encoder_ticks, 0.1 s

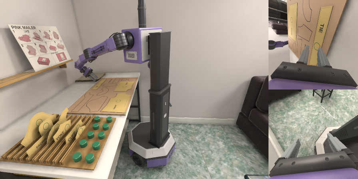R joints 17 6 -5 34 42 -33 -33, -78 -293 466, -65 14 -75, -1 98 19, 94. L joints 73 23 81 36 -11 -128 -3, 516 212 874, -61 -36 -71, 61 36 -71, 31. Torso joints 816. Base. Camera -599 924 1286, 59 -70 -41, -78 -62 -7
2243,2113,1989,2438,2531,1677,1677,94,2879,2306,2966,2457,1925,596,2013,31,816,0,0,2048

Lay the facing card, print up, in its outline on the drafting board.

2246,2113,1990,2444,2531,1680,1674,94,2886,2322,2990,2482,1926,573,2047,31,815,0,0,2048
